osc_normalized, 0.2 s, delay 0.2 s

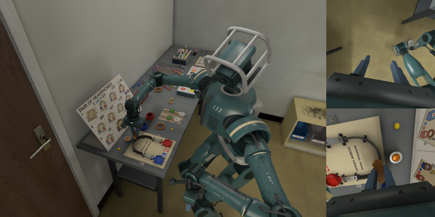R 485 -172 65, -1 0 -100, 86 -51 0, 19. L 303 299 66, 1 0 -100, -59 -81 -1, 57. Base. Camera 518 716 950, -17 -76 -62, -97 22 0

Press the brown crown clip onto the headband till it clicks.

[0.007, 0.007, -0.001, -0.002, 0.011, -0.011, 0.86, 0.000, 0.000, 0.000, 0.000, 0.000, 0.000, -0.04, 0.000, 0.000, 0.000]
